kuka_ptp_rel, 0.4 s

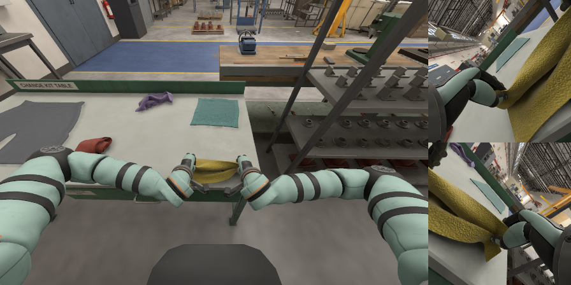R joints 58 47 -78 132 38 -115 133, 434 -100 260, 33 0 -94, 94 0 33, 0, tips 16 34 103, 19 48 105, 7 45 104. L joints 69 45 -88 129 43 -114 143, 442 85 260, 34 0 -94, -94 0 -34, 0, tips 13 -35 103, 18 -46 105, 5 -45 104. Torso joints 244. Base. Head 0 42. Camera 141 0 751, 65 0 -76, 0 -100 0

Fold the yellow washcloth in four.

R: PTP_REL {A1 5.31, A2 1.62, A3 3.48, A4 -3.19, A5 6.94, A6 5.21, A7 -4.64}
L: PTP_REL {A1 4.84, A2 2.01, A3 2.90, A4 -2.28, A5 5.42, A6 5.99, A7 -5.20}
